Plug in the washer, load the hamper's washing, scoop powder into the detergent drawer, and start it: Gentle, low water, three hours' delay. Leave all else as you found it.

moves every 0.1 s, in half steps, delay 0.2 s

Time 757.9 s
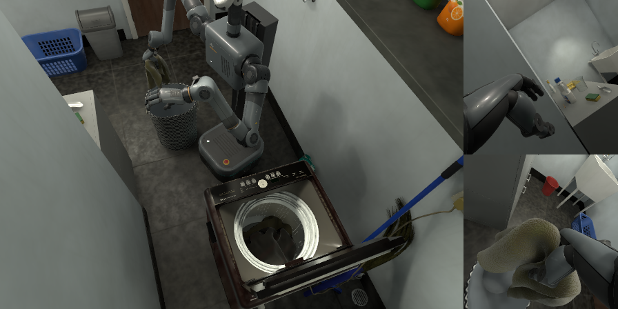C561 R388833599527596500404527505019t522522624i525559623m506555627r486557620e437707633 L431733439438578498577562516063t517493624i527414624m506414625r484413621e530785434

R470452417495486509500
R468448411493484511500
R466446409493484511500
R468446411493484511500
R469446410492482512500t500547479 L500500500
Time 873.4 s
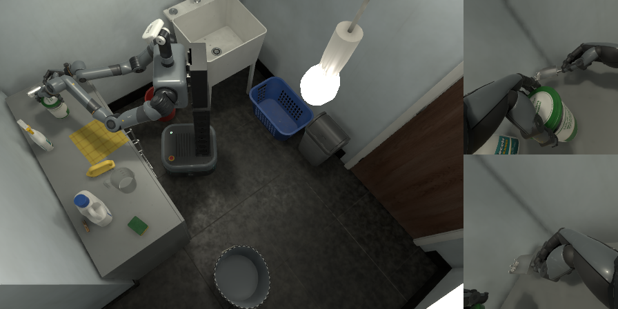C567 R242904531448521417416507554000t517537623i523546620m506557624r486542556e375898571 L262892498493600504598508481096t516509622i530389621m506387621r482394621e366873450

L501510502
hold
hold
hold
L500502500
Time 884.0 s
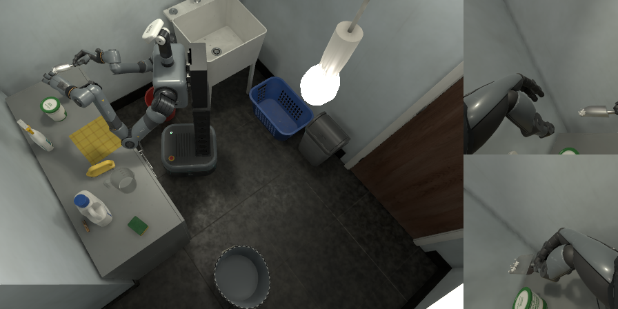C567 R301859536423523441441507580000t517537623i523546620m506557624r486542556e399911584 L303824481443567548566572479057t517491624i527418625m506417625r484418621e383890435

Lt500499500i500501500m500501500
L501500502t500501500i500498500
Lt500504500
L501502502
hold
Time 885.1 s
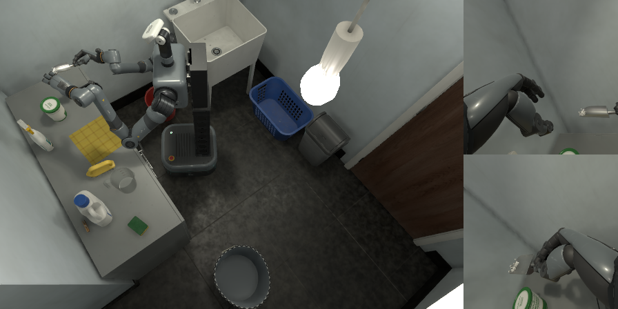C567 R301858536423523441441507580000t517537623i523546620m506557624r486542556e398910584 L303824481443567548567571479053t517488624i527418625m506419625r484418621e383889436

R503466501e503464501 L503466501e502466499
R500480500e503478501 L500478500e502478499
hold
hold
hold
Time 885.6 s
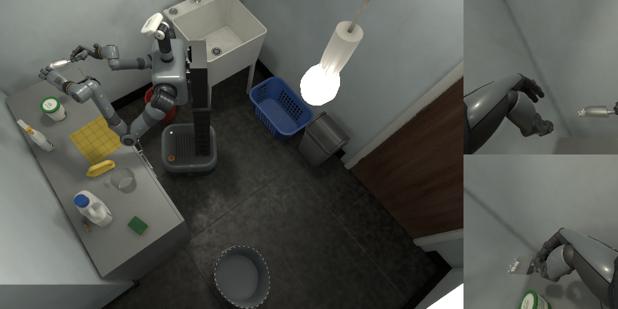C567 R301850536423523441441507580000t517537623i523546620m506557624r486542556e399902584 L304816481443567548567572479053t517488624i527418625m506419625r484418621e383882436

hold
R503498501
B500500501
B500500504
B500500509
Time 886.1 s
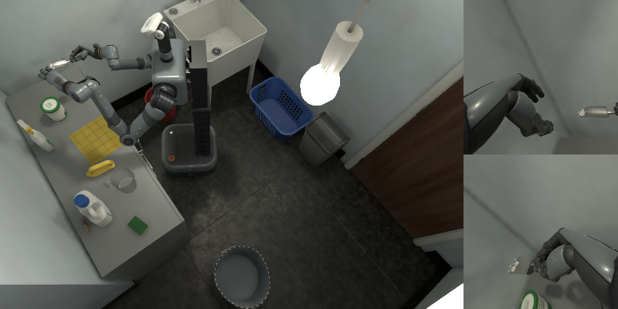C567 R301850536423523441441507580000t517537623i523546620m506557624r486542556e399903584 L304816481443567548567572479053t517488624i527418625m506419625r484418621e383882436

B500500514
B500500518
B500500521
R499498498 L501500497 B500500525
B500500529
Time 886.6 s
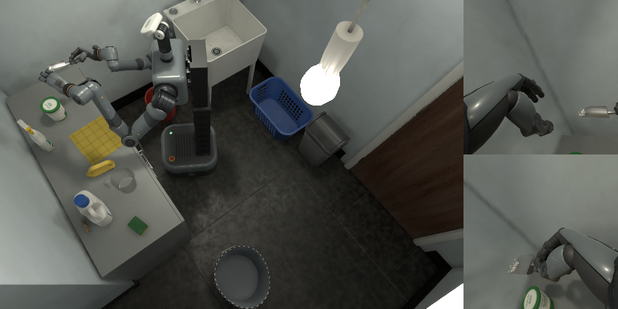C567 R301850529425523438437507578000t517537623i523546620m506557624r486542556e396903582 L305816475441567545567571482053t517488624i527418625m506419625r484418621e387882433

B500500533
R501500497 B500500537
L502500499 B500500540
B500500544
B500500547
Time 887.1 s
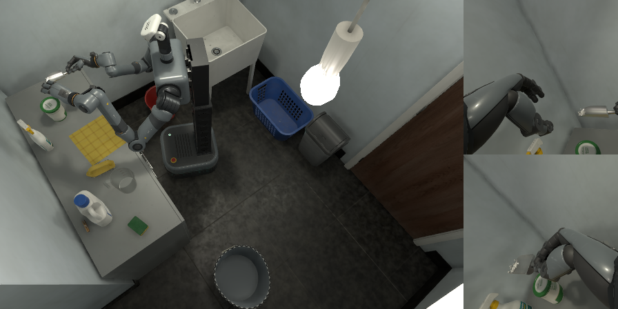C567 R300850511433523429429507570000t517537623i523546620m506557624r486542556e388903574 L312816458436567538569571490053t517488624i527418625m506419625r484418621e399882425

B500500551
B500500555
B500500558
B500500561
R502498499 L502500499 B500500563
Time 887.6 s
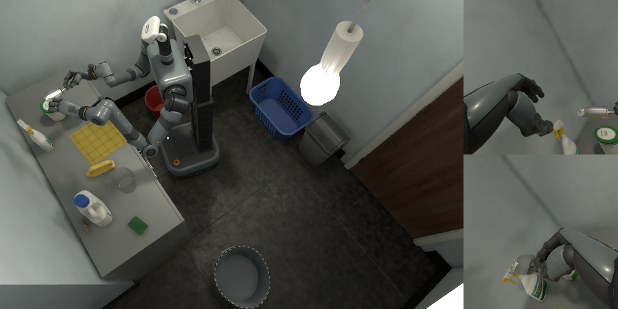C567 R304850484448523418417507555000t517537623i523546620m506557624r486542556e378903562 L325816433430567525570571503053t517488624i527418625m506419625r484418621e418882418

B500500567
L502498499500498500500 B500500569
L502498499 B500500572
R502500499 B500500575
B500500578
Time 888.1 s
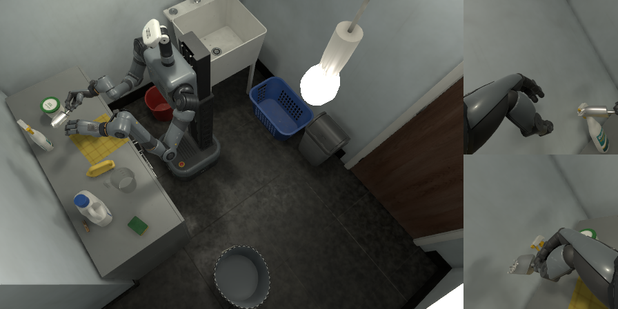C567 R317850450469523408406507533000t517537623i523546620m506557624r486542556e370903543 L350816406426567507567571520053t517488624i527418625m506419625r484418621e444882413

B500500579
B500500581
B500500583
B500500585
B500500586
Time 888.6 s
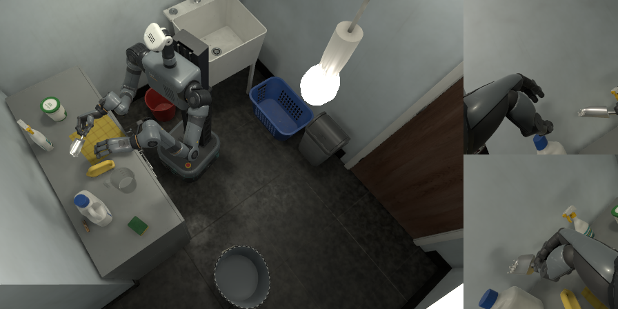C567 R343850414497523403400507505000t517537623i523546620m506557624r486542556e366903519 L387816382427567485558571539053t517488624i527418625m506419625r484418621e475882417

B500500587
B500500588
B500500589
B500500590
L503500501 B500500590
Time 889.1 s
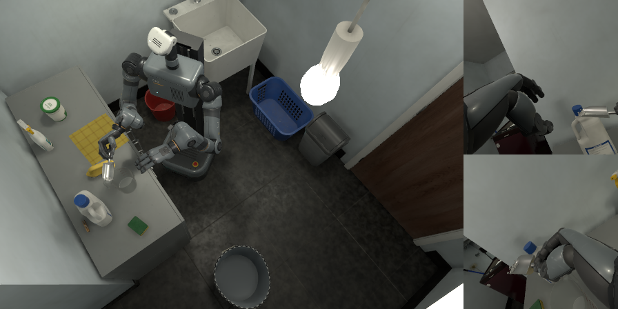C567 R381850386528523407404507473000t517537623i523546620m506557624r486542556e370903493 L433816370436567463543571555053t517488624i527418625m506419625r484418621e506882430

B500500590
B500500590
B500500590
B500500589
B500500589
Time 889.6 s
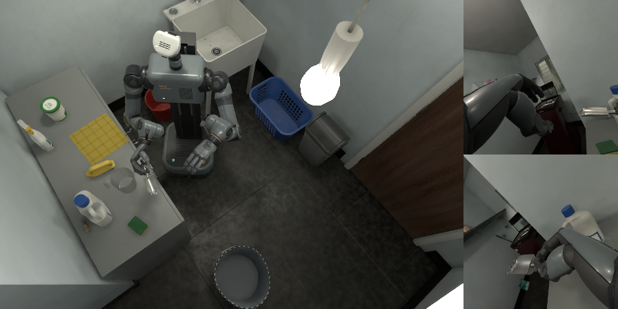C567 R428850372557523421418507443000t517537623i523546620m506557624r486542556e383903469 L483816373451567444523571566053t517488624i527418625m506419625r484418621e532882454

B500500588
B500500588
B500500586
L498498501 B500501584
B500501583
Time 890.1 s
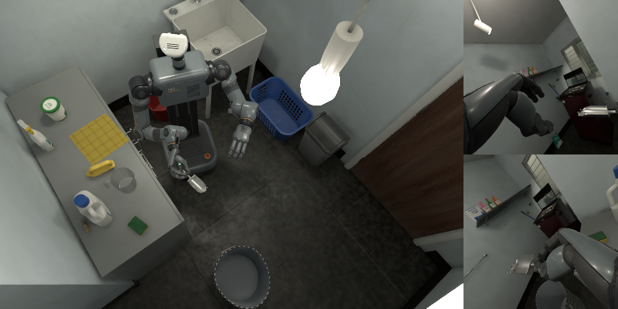C567 R476850373579523444441507420000t517537623i523546620m506557624r486542556e403903450 L528816392472567431500571570053t517488624i527418625m506419625r484418621e548882484

B500501581
B500501580
B500501577
B500501575
B499501572
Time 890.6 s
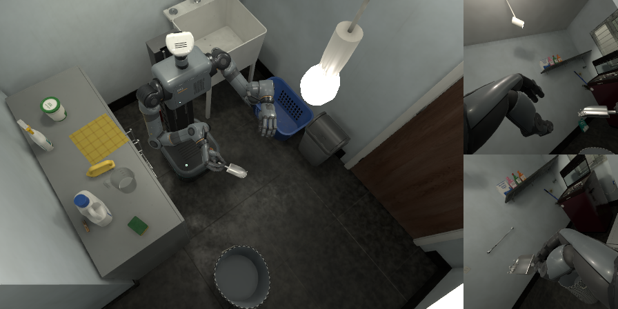C567 R519850388593523470468507406000t517537623i523546620m506557624r486542556e425903440 L562816421494567426479571567053t517488624i527418625m506419625r484418621e554882515

B499501570
B500501567
B500501564
B500501561
L499500498 B500501558
